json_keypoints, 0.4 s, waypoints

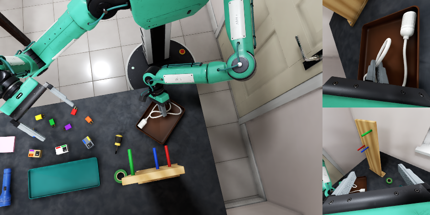R 458 -484 482, 74 51 -45, 58 -81 4, 110. L 455 -153 42, 70 0 -72, -66 -38 -64, 6. Camera 669 -240 1092, -23 8 -97, 34 94 0
{"right": {"points": [369.9, -545.1, 535.8, 420.4, -431.6, 479.2, 496.1, -537.2, 484.4]}, "left": {"points": [370.9, -152.8, 127.8, 446.2, -157.9, 33.6, 463.1, -148.1, 50.1]}}

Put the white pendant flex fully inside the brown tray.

{"right": {"points": [370.7, -544.8, 535.6, 421.1, -431.4, 478.9, 496.9, -536.9, 484.2]}, "left": {"points": [420.3, -159.9, 127.6, 496.9, -155.7, 34.8, 509.0, -145.8, 47.4]}}
